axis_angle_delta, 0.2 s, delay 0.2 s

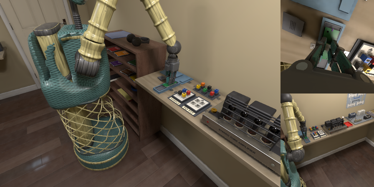R 589 -277 40, 0 0 -100, 33 -94 0, 16. Base. Camera 176 -1065 548, 20 79 -58, 97 -26 -2

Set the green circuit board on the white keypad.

position: 0.0 0.1 0.2; rotation: -0.47 -0.89 0.00 0.5; gripper: 1.2
base: 0.0 0.0 0.0
